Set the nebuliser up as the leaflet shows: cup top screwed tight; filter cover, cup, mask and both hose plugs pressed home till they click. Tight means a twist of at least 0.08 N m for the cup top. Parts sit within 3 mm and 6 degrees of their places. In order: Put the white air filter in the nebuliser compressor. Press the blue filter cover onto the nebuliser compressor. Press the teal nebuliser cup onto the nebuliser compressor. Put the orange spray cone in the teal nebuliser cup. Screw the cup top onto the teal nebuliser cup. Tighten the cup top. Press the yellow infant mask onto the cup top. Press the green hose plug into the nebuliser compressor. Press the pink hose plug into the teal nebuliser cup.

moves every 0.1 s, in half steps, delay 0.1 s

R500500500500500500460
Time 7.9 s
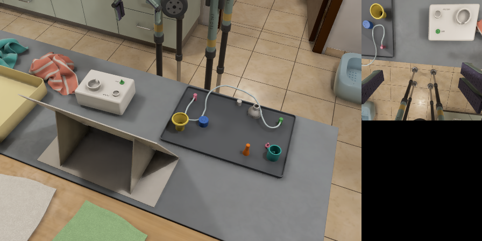C549 R465658498504600493405506531120e415640566

R514508497500500500460
R537518490498498502460
R563532483496496504460
R583542476494496504460
R594548473492496504460e515498437
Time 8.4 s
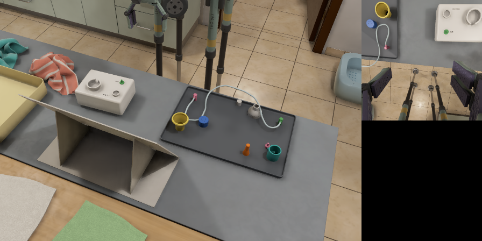C549 R477665495502600490404504529091e418637560

R596550473490496503460e515514415
R598550473490496501460e519526399
R598550473492496502460e529516403
R596550473492494504468e539518402
R596550473490494503500e547514406
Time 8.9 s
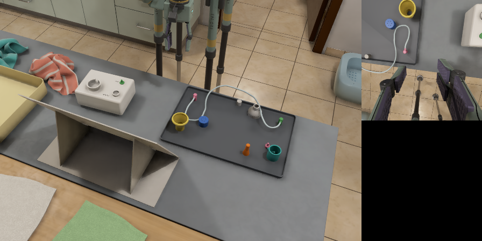C549 R503678487498599483403503525045e425641536

R598552473490494503500e555524401
R598552473490496501500e563520407
R598554473490496501500e569532406
R596552473490496501500e574522418
R596554473490494503500e580510432
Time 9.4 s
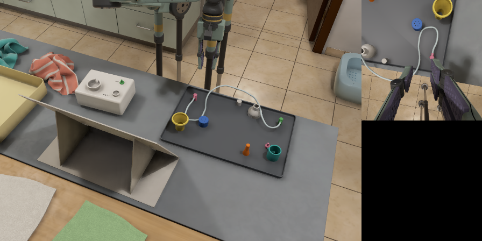C549 R528692480496597475402501520031e443646511

R592554473490494503500e582522434
R592556473490496501500e584538432
R592558473492496502500e585532442
R577554478492496502500
R559550483
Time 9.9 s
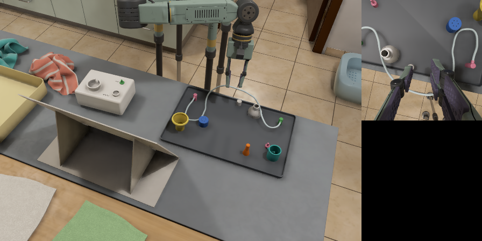C549 R552707474494595468401499516031e465652496

R533534490496498498500
R514518495
hold
hold
R496516498
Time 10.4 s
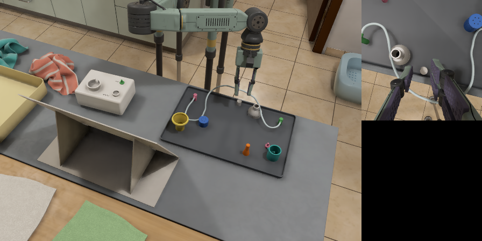C549 R556711473495594466401500515031e469654494

R492532498
R492540498
R496540500
R500534500
R500526500
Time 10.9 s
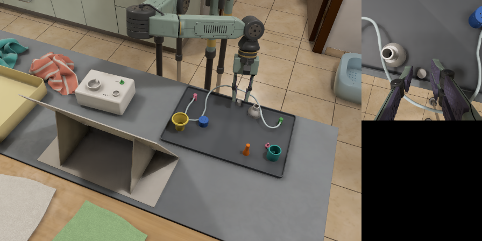C549 R555721472495594466401500515031e468658493

R500514500
R500508502
R500504502
R500502500
hold
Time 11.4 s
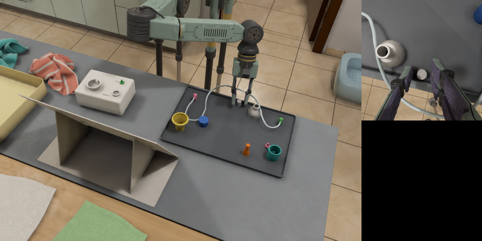C549 R555723472495594466401500515031e468659493

R500500500500500500469
hold
hold
hold
hold
hold
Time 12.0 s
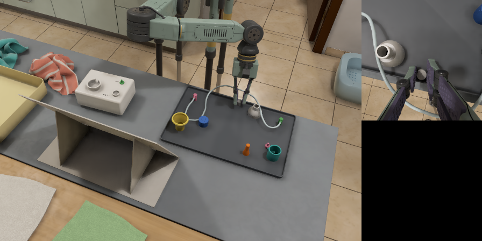C549 R555723472495594466401500515016e468659493

hold
hold
hold
hold
R490480499
R474460499
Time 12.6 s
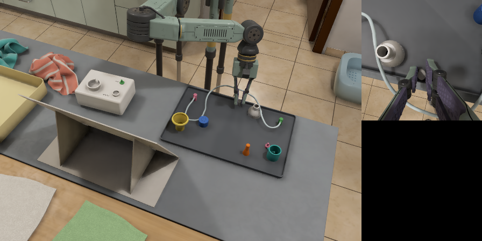C549 R555723472495594466401500515014e467658493

R440456497500504500500
R412466495500506502500
R398472495500506500500
R394474494500508500500e409504551
R394478494502510502500
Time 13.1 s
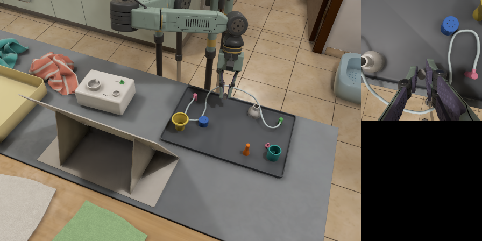C549 R535713471494594466402501519014e446655504

R394482492502508502500
R394482492500508502500
R390480494500508500500
R394482496502508500500
R394484494502510502500
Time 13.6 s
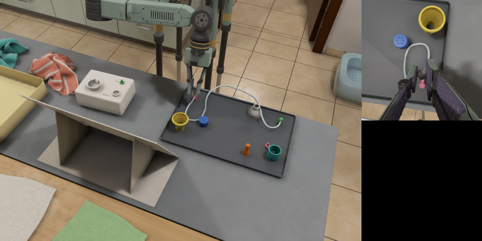C549 R507707470492594467404501526014e425658523

R394484492500510502500
R392482494500508502500e450520573
R392482494500508500500
R390484494500508502500
R392484494500510502500
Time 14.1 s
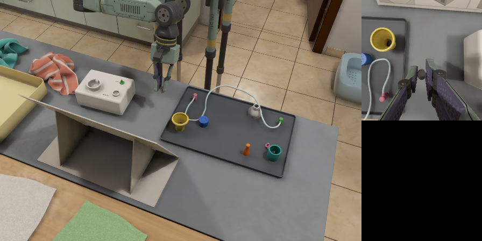C549 R478703468489594468406501534014e412662543

R392486494500510502500
R394486494500508500500
R394486494500508500500
R412488495
R434492497500504502500
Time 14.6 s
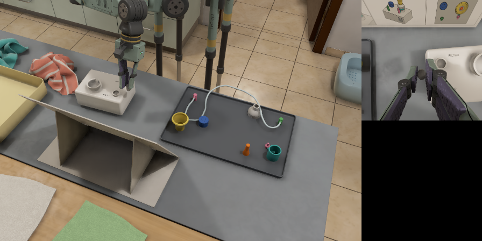C549 R450699467487594469409501541014e407666558

R464500498
R490506499
hold
R502502500
hold
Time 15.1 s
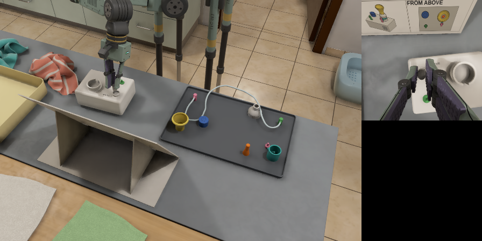C549 R443699467486594469409500542014e406666560

hold
R500512500
R500522502e496520500
R500522502e496518502
R500514500
R500508500
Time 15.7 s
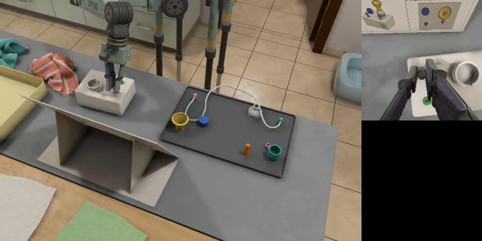C549 R443703467486594469409500542014e406669560

R500506500
R500504500
hold
hold
R500506500
R500510500
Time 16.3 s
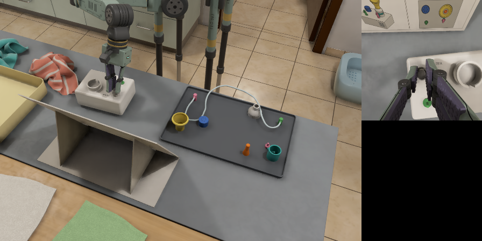C549 R443704467486594469409500542014e406670560

R500508500
R500502500500500500517
hold
hold
hold
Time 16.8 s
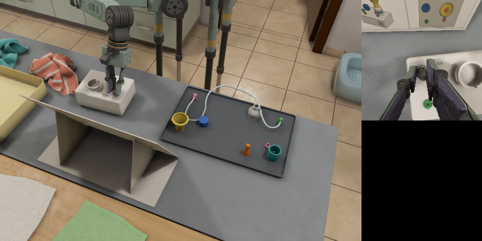C549 R444705467486594469409500542023e406670560

hold
hold
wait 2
R500478500500500500518
R504452498
R524430495498494502500
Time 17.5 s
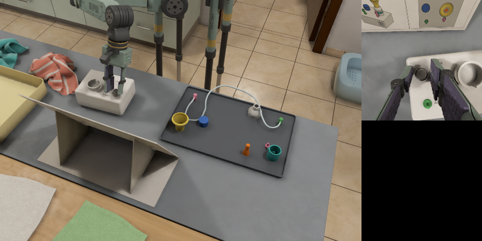C549 R443702467486594469409500542032e406668559

R547424490496488502500
R571436484494484502500
R587458479494480502500
R595478477492478502500
R599492477492478502500e523490443
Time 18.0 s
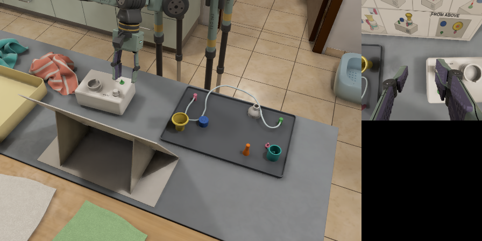C549 R460687463489592463404500529049e411658549

R601502477492478502500e525494439
R599512475492478502500e525498441
R599518477492478502500e527500441
R599524477492478500500
R599530477492478500500
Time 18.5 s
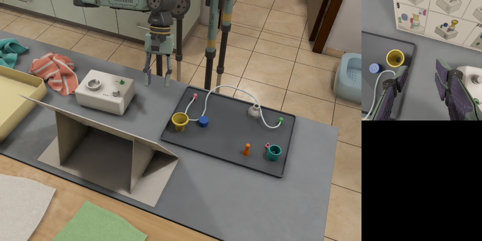C549 R487689457495589455400499510049e419657533

R593534479492478500500
R591542479492478498500
R589548479492478498500
R583558480492478498500
R571566486492478498500
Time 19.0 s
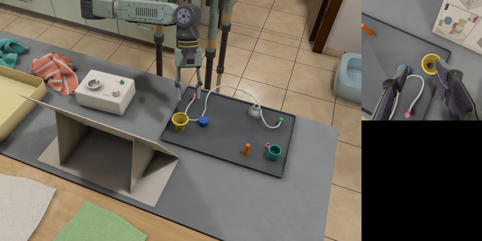C549 R511700451505586449401500490049e428661518

R549564491494484498500
R526554493496490500500
R510532497
R502512500498498498500
hold
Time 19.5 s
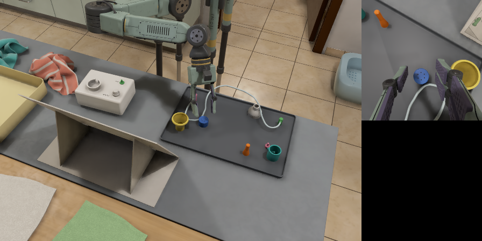C549 R521713449511584447402499480049e430667514

hold
R500514500
R500528502
R500534502
R498532500
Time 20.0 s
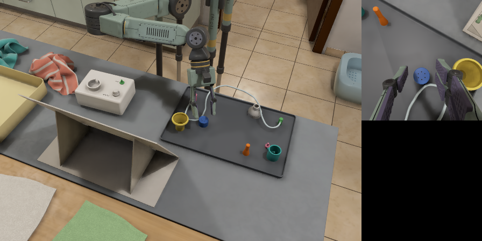C549 R520716449511584447402500479049e429669514

R500528500
R500522500
R500516500
R500508500
R500504500
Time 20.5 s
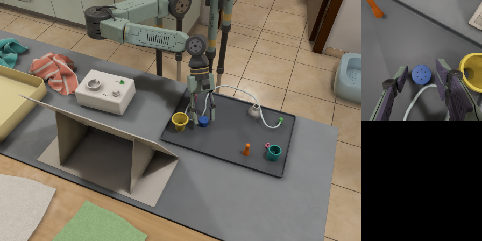C549 R520722449511584447402500479049e429672514

hold
R500502500500500500460
R500500500500500500460
R500500500500500500460
R500500500500500500460
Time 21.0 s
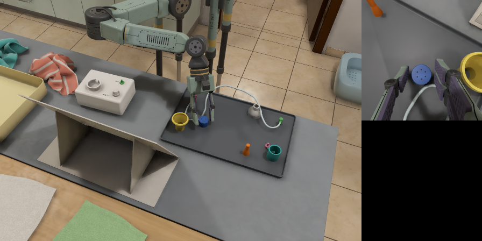C549 R520723449511584447402500479038e429672514

R500500500500500500462
hold
hold
hold
hold
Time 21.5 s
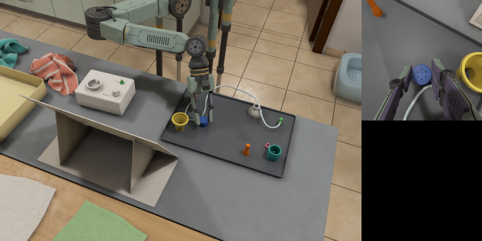C549 R520723449511584447402500479033e429672514

hold
R498474502
R494448502500502500500
R476426505500508500500
R453416510500516500500
R431422516500520500500
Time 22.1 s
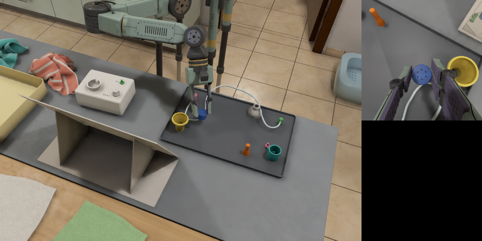C549 R515709450508584446401500485033e427665518

R417436520502522502500
R405450521502524502500e461486560
R399460523500526500500e458496566
R397470525500526500500
R397476525500526500500
